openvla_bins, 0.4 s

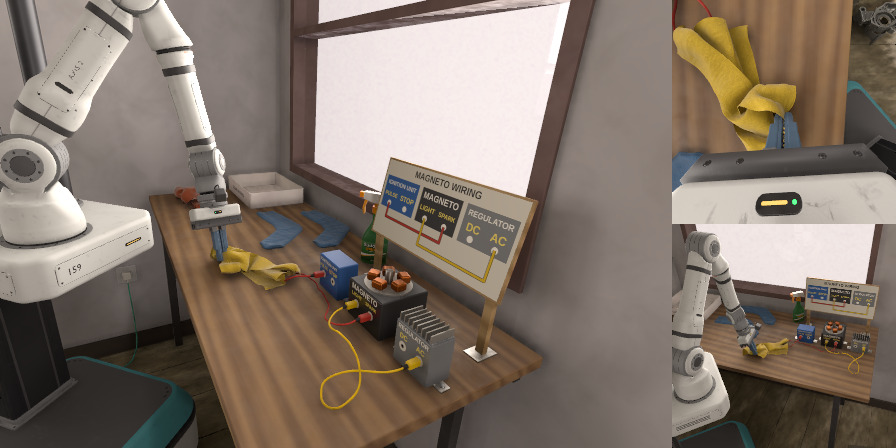R -278 77 931, 14 99 8, -82 16 -55, 2. Base. Camera 449, 5 -94 -35

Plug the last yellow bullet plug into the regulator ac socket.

126 120 136 128 128 128 0 128 128 128
